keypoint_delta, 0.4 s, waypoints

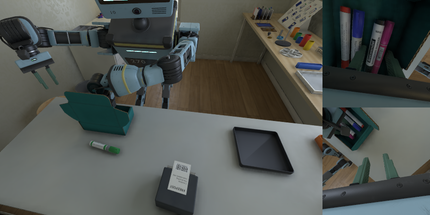R -480 372 519, 21 95 -21, -72 1 -70, 30. L -275 579 513, 0 100 0, 17 0 99, 45. Base. Camera 1359, -2 71 70, 100 2 0

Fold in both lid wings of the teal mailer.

R500500500 L515404499492499502492499502 B500500500
